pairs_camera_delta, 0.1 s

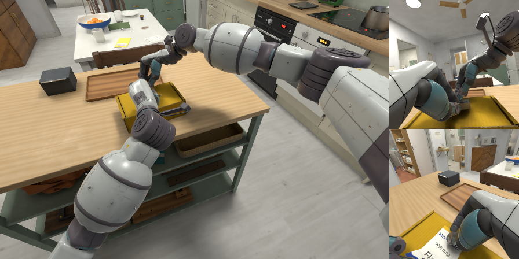R -197 -170 744, -35 90 28, -79 -44 43, 0, tips 24 47 153, 24 70 155, 9 55 93. L -159 -119 673, -3 -7 100, 59 80 8, 0, tips 21 -47 153, 25 -63 154, 9 -56 78. Base. Camera 515, 0 -69 -72

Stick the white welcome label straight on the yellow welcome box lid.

R: position x=-1 y=-1 z=-3 rotation rx=+0.1 ry=+0.0 rz=-0.1 grip=+1 thumb thumb_x=-4 thumb_y=-2 thumb_z=+1 index index_x=+0 index_y=+1 index_z=+0 middle middle_x=+0 middle_y=+0 middle_z=+0 | L: position x=+0 y=+0 z=+1 rotation rx=-0.1 ry=+0.0 rz=+0.0 thumb thumb_x=+3 thumb_y=-10 thumb_z=-3 index index_x=+0 index_y=+2 index_z=-1 middle middle_x=+0 middle_y=+0 middle_z=+0 | base forward=+0 left=+0 turn_left=+0.0
